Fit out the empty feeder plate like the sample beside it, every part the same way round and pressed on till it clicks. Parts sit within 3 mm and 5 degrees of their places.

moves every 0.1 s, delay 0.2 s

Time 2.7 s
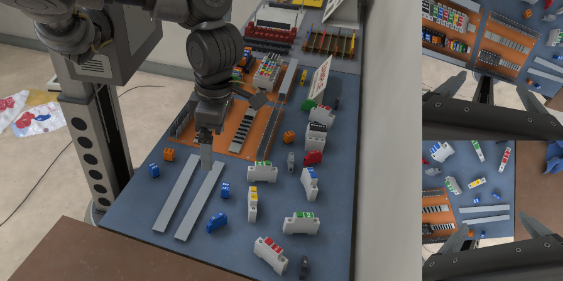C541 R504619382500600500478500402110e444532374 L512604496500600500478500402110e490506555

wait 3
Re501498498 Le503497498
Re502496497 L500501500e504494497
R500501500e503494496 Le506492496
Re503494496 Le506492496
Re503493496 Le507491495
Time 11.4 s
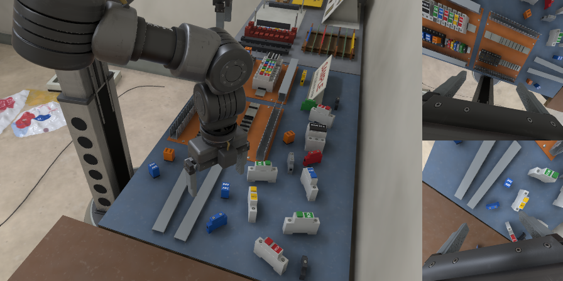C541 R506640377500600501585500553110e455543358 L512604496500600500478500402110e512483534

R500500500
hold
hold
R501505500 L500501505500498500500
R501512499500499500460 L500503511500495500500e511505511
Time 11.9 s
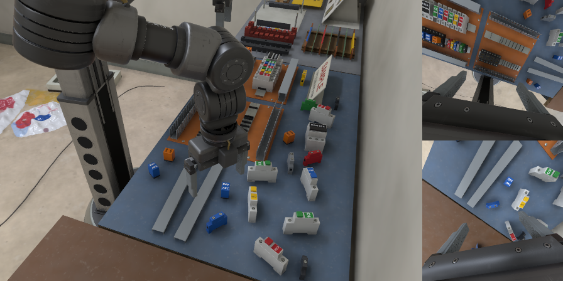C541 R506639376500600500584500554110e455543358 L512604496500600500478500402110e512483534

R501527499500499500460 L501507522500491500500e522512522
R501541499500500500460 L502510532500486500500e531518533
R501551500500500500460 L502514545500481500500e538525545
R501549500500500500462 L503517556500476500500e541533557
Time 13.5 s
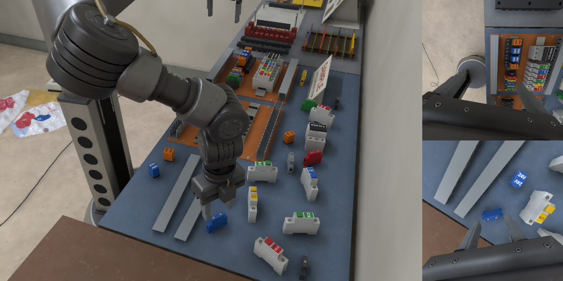C541 R507665376500600500584500554052e461557363 L515629581499600499587500451110e523530631

L502519550500477500500
L502516539500482500500
L501512526501488500500
L501508516501493499500
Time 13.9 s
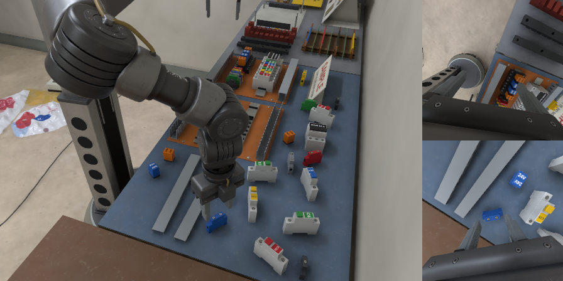C541 R507665376500600500584500554052e461557363 L515637604500600499599500484110e499539654

L501504507
L501501502500499500500
hold
hold
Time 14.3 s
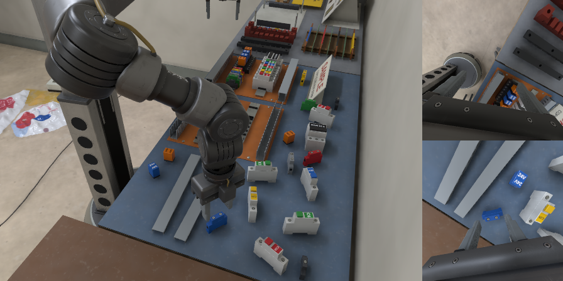C541 R507665376500600500584500554052e461557363 L515640610500600500600500492110e492542658

L500500500
R500504500
R499510500
R499516500
R500519500
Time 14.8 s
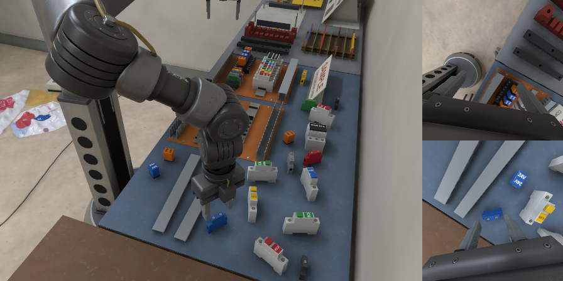C541 R507665376500600500584500554052e461557363 L515640610500600500600500493110e492541658

R500516501500501500471
hold
hold
hold
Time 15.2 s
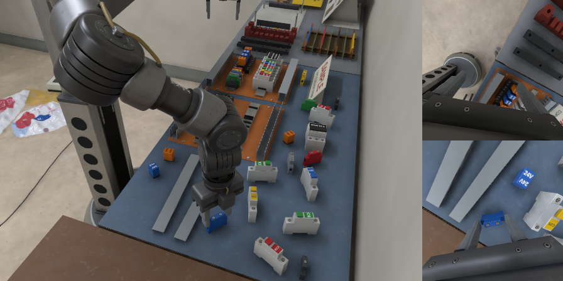C541 R507672376500600500584500554052e463561364 L515640610500600500600500493110e492541658

hold
hold
R500493501
R500480505500501500500
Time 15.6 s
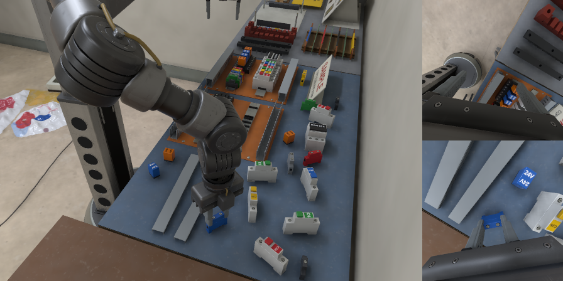C541 R507672376500600500585500553035e463561364 L515640610500600500600500493110e492541658

R499470513500503500500
R497467525500507500500
R496474539500511500500
R496487553500515500500e514499507
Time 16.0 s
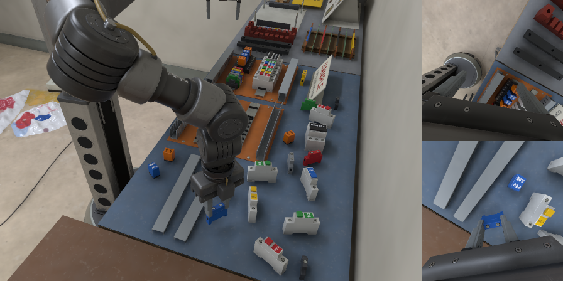C541 R506664379500600500586500551035e461558363 L515640610500600500600500493110e492541658

R495497567500519501500e525506514
R495500578501522501500e534513522
R494500584501523500500e541516530
R494500586500524500500
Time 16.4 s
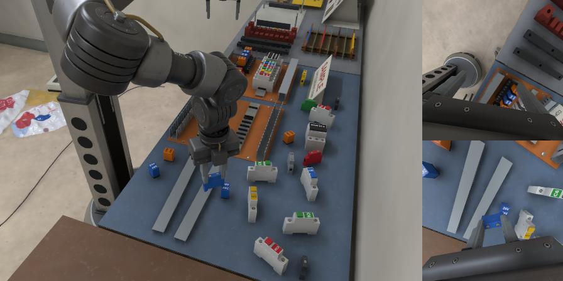C541 R504659401500600500595500531035e465557365 L515640610500600500600500493110e492541658

R493500586500525500500
R493500586500525501500e553517557
R494500580501523501500e552507563
R494500573500521500500e548501565
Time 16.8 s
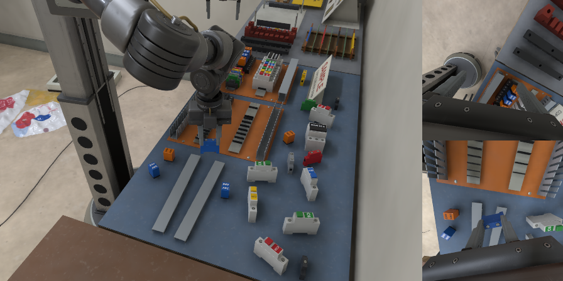C541 R502659434501600500600499499035e483564379 L515640610500600500600500493110e492541658

R495503560500518500500e536501557
R496510546500514500500e523507546
R497515530501510500500
R498515516
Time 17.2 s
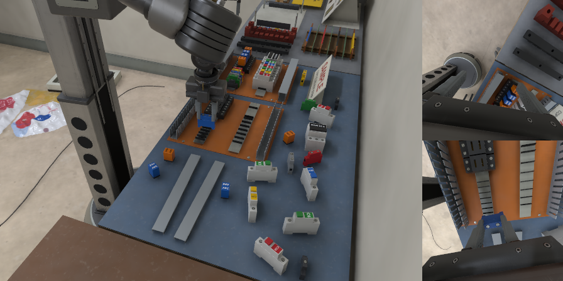C541 R500660462500600500596500473035e501566404 L515641610500600500600500493110e492541658

R500511506500502500500
R500506502500501500500
R500503501
hold
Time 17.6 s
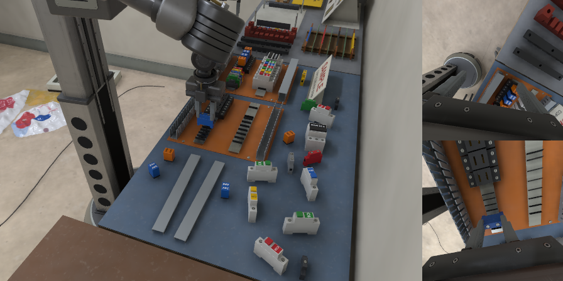C541 R499665468500600500594500467035e503571413 L515640610500600500600500492110e492541658

hold
hold
R500503500
R500506501
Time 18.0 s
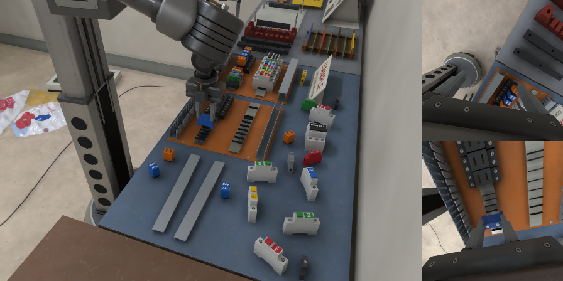C541 R499666468500600500594500466035e503571413 L515640610500600500600500493110e492541658

R500507502
R500507501
R501508500
R500509500
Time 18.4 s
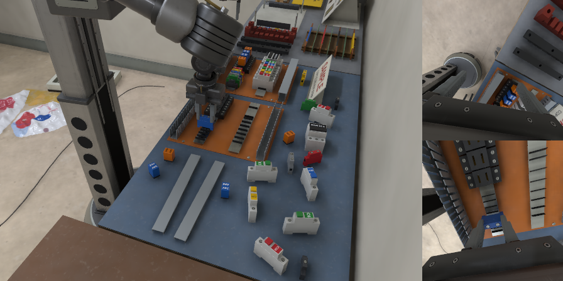C541 R499668469500600500594500466035e503573414 L515640610500600500600500493110e492541658

R500510500
R500510500
R500511500
R500513501
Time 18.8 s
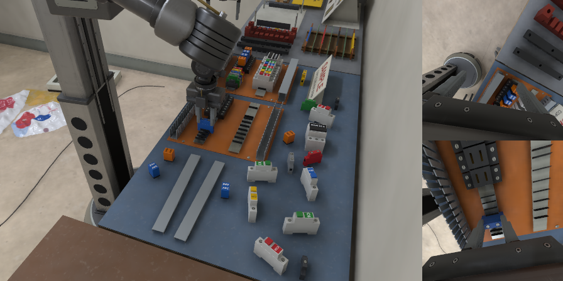C541 R499671468500600500594500466035e502575414 L515640610500600500600500493110e492541658

hold
R500512501
R500506501
R500499501
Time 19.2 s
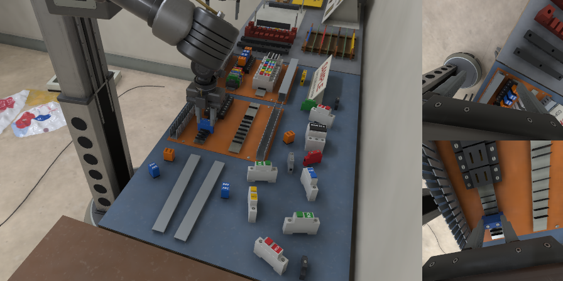C541 R499671468500600500594500466035e502575414 L515640610500600500600500492110e492541658

R500498501
R500497501
hold
hold
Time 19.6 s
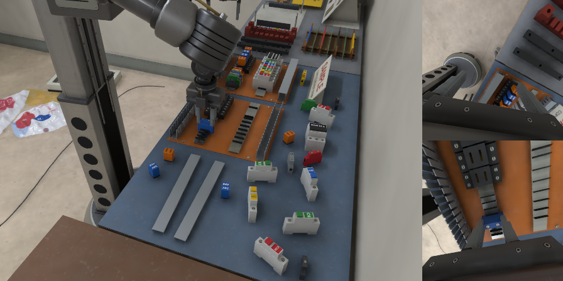C541 R499671468500600500594500466035e502575414 L515640610500600500600500493110e492541658

hold
R500500500
hold
hold
hold
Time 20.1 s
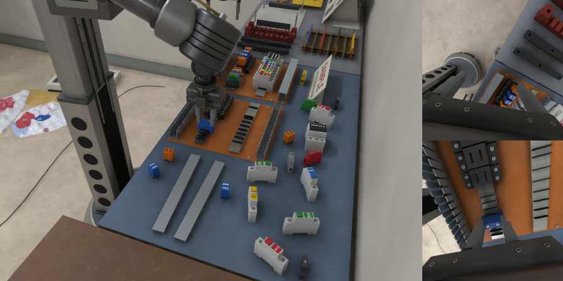C541 R499671468500600500594500466035e502575414 L515640610500600500600500493110e492541658

R500500500500500500512
hold
hold
hold
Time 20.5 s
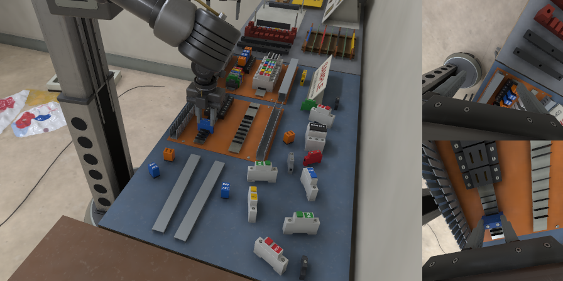C541 R499671468500600500594500466035e502575413 L515640610500600500600500493110e492541658

R499499500
R500498500
R500492500
R501481500500501500500
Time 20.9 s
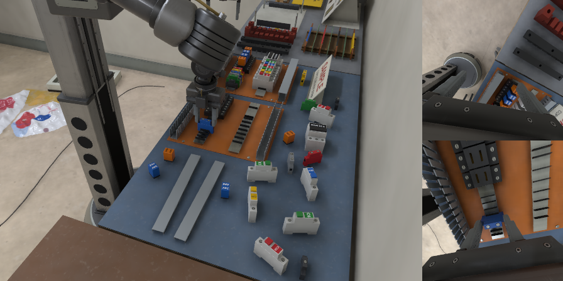C541 R499671469500600500594500466047e502575413 L515640610500600500600500493110e492541658

R504474497500503500505
R510479493500507500500
R519488486500513501500
R531496478500520500500
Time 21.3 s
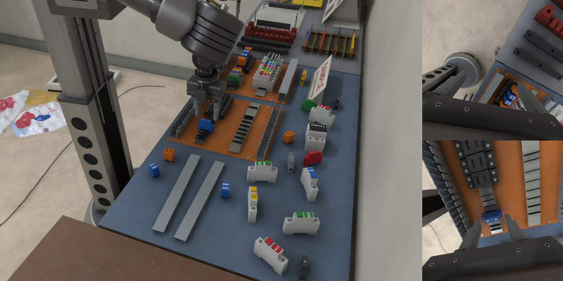C541 R500665468500600500594500465052e503571413 L515640610500600500600500493110e492541658

R543499470500527500500
R555500462500535500500e494490481
R563500456500540500500e496491486
R568501453500543500500e499494494
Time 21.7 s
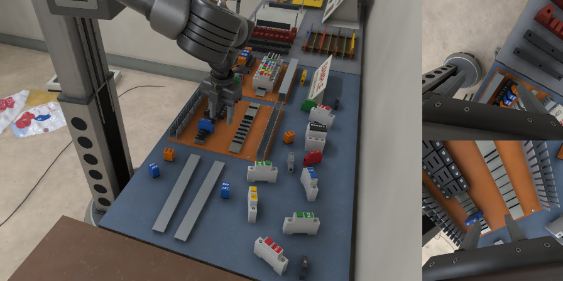C541 R514662459500600500578500438052e502567406 L515640610500600500600500493110e492541658

R568503453500543500500
R565504455500542499500
R558505460499537499500
R547505468499530500500
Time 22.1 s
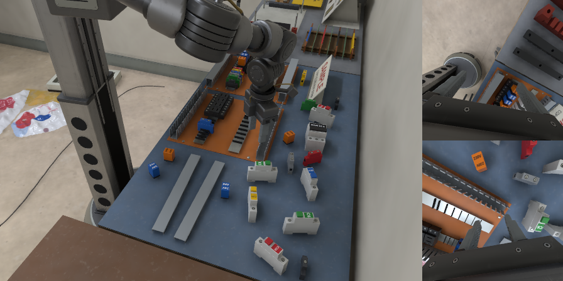C541 R540662441499600501531501405052e501565403 L515640610500600500600500493110e492541658

R537504476499523500500
R523503485500515499500
R513502492499508499500
R505502496499504499500
